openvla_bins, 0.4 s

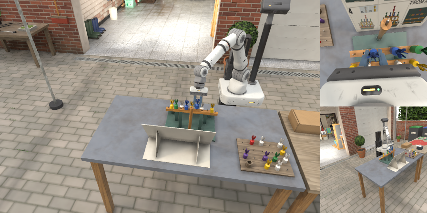R 245 -8 1454, -5 95 31, -99 -10 14, 25. Base. Camera 1126, -1 -78 -62

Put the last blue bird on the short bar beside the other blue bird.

128 139 136 128 128 128 40 128 128 128
